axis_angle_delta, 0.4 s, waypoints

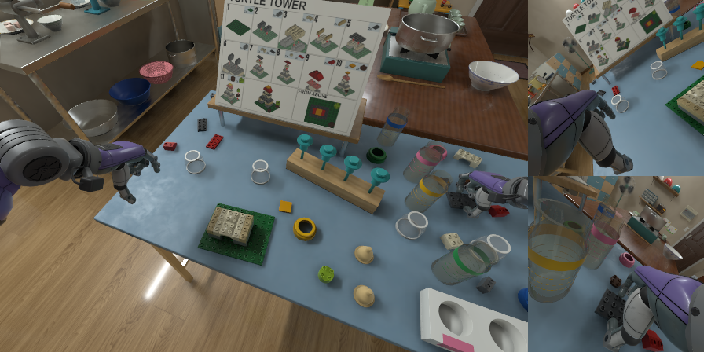R 489 -524 778, 0 -1 -100, 99 -17 0, 26, tips 17 18 107, 16 75 108, 6 44 68, -10 40 60. L 472 269 888, 0 0 -100, -94 34 -1, 50, tips 15 -2 124, 15 -91 125, 6 -44 74, -10 -40 66. Base. Head 0 52. Camera 159 0 1313, 61 0 -79, 0 -100 0

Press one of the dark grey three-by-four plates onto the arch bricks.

right position: 0.0 0.0 1.4; rotation: 0.48 -0.10 -0.87 0.7; gripper: 1.2; thumb: 0.1 1.5 -0.4; index: 0.2 -1.3 -0.5; middle: 0.0 0.0 -0.4; ring: 0.0 0.1 -0.3
left gripper: 5.0; thumb: 0.0 0.0 0.0; index: 0.0 -0.1 0.0; middle: 0.0 0.0 0.0; ring: 0.0 0.0 0.0
base: 0.0 0.0 0.0
head: -0.1 -0.2
